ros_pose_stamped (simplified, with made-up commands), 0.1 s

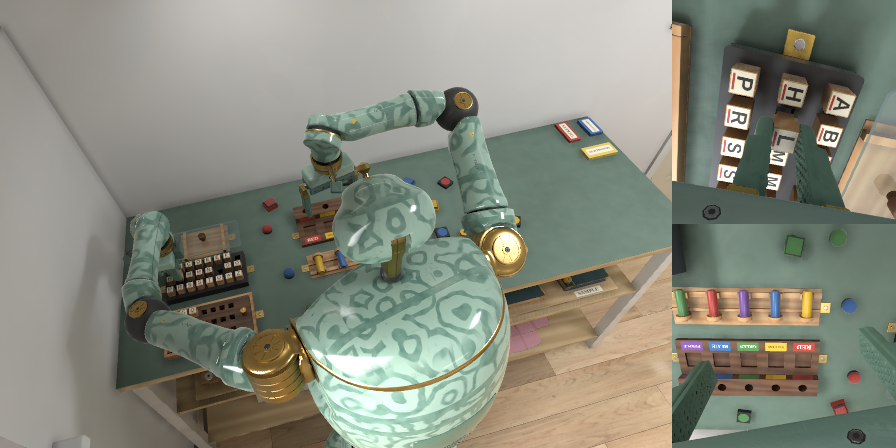R 410 -37 319, 0 0 -100, 0 100 0, 110. L 606 380 66, 1 0 -100, 97 -24 1, 18. Base. Camera -276 251 1140, 58 -25 -77, -46 -88 -6
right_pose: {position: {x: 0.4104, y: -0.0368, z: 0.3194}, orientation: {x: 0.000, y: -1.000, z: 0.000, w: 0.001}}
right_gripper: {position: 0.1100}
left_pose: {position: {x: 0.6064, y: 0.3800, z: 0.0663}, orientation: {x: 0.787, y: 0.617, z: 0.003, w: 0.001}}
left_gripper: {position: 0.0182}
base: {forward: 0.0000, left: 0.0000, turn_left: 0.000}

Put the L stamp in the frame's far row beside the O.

right_pose: {position: {x: 0.4104, y: -0.0370, z: 0.3194}, orientation: {x: 0.000, y: -1.000, z: 0.000, w: 0.000}}
left_pose: {position: {x: 0.5990, y: 0.3779, z: 0.0916}, orientation: {x: 0.787, y: 0.617, z: 0.003, w: 0.000}}
left_gripper: {position: 0.0121}
base: {forward: -0.0001, left: 0.0000, turn_left: 0.000}
